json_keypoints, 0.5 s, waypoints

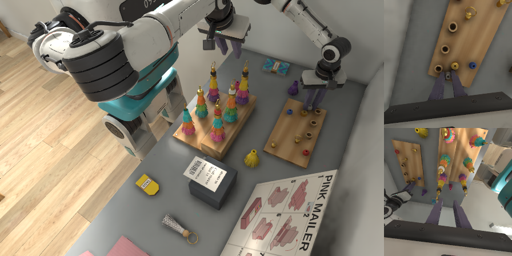R 340 106 296, -2 46 -89, -100 -4 0, 33. L 608 266 25, 0 0 -100, -87 -50 0, 21. Base. Camera 610 -468 773, -37 46 -81, 84 54 -8
{"right": {"points": [342.0, 50.3, 402.9, 366.5, 106.7, 296.4, 313.1, 104.4, 296.3]}, "left": {"points": [608.0, 265.7, 145.1, 590.3, 255.9, 25.0, 625.8, 276.3, 25.1]}, "base": [0.0, 0.0, 0.000]}

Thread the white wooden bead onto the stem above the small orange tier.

{"right": {"points": [454.1, 39.7, 370.6, 475.3, 88.5, 259.7, 422.3, 81.3, 259.3]}, "left": {"points": [608.2, 265.6, 146.1, 591.2, 256.2, 26.1, 625.1, 275.8, 26.1]}}
